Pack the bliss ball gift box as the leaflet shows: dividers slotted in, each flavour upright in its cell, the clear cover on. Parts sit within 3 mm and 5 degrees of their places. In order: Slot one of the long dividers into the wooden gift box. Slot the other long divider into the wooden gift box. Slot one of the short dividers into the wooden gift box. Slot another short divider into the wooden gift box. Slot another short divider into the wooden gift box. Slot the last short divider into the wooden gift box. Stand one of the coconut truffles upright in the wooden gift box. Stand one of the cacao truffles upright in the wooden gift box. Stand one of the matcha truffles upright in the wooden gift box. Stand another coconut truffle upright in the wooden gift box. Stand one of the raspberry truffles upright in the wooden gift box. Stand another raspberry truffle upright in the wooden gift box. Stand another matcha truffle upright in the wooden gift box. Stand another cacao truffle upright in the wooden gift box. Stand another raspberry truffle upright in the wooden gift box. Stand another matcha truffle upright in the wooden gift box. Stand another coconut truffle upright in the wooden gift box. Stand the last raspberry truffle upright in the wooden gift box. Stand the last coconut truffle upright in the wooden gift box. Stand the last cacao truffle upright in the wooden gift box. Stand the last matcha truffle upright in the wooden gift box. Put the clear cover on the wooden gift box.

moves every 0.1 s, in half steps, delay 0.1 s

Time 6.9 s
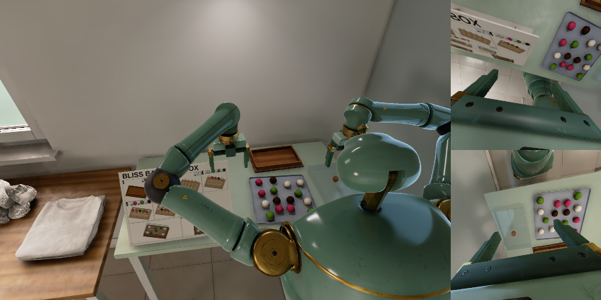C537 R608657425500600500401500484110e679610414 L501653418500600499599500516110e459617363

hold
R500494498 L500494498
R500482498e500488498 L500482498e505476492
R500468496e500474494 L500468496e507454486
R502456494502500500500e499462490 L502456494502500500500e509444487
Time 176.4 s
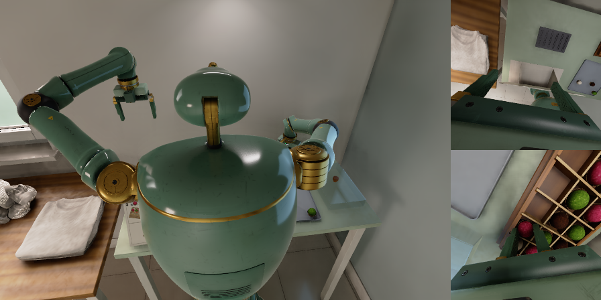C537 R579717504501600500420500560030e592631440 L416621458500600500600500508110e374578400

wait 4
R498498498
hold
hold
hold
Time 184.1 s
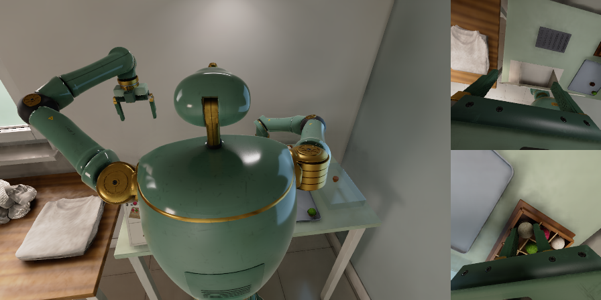C537 R544714499501600500420501560031e581629445 L416621458500600500600500508110e374578400

R500516498
hold
R500502500
hold
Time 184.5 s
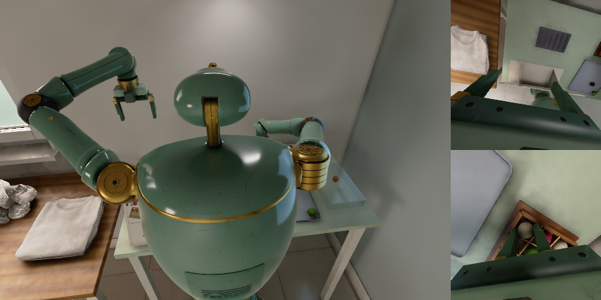C537 R544717499501600500420501560031e580631445 L416621458500600500600500508110e374578400

hold
R500500498500500500510
R500500498500500500507
hold
hold
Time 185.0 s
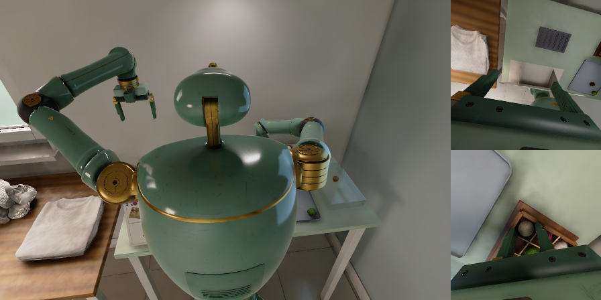C537 R544717499501600500420501560038e580631445 L416621458500600500600500508110e374578400

R500496500500500500504
R500482500
R502468496
R510460480
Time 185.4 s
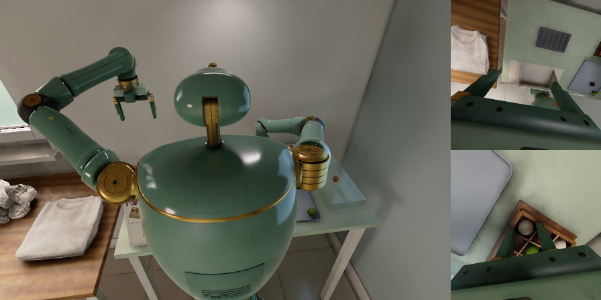C537 R544715499501600500420501560042e581630445 L416621458500600500600500508110e374578400

R517460460
R529470434
R539484411
R542496401
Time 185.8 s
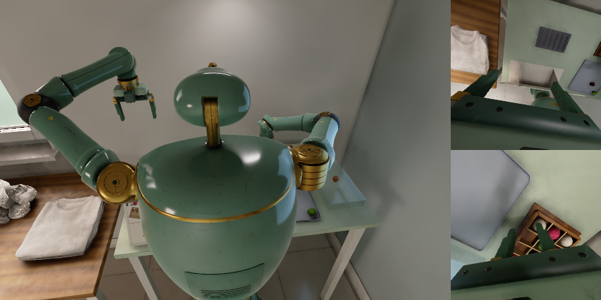C537 R548708488501600501420500560042e592624441 L416621458500600500600500508110e374578400

R542500401
R542500401
R544500399
R544502399
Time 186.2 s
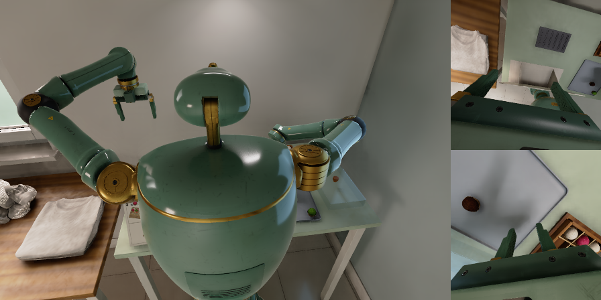C537 R558707467500600501420500560042e608621429 L416621458500600500600500508110e374578400

R542504401
R542508401
R540514407498502500500
R529522432
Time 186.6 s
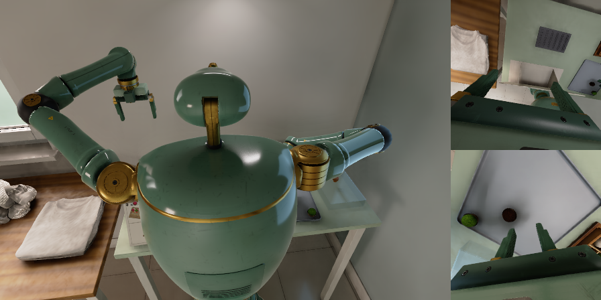C537 R567708445500600501420500560042e621621414 L416621458500600500600500508110e374578400

R517528458
R508520482
hold
hold
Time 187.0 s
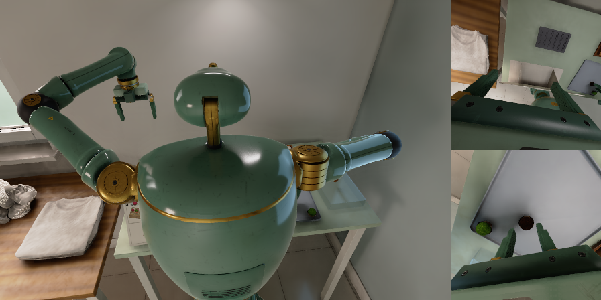C537 R570713437500600500420500561042e625622406 L416621458500600500600500508110e374578400

hold
R500516502
R500532502
R500534500
R500526500
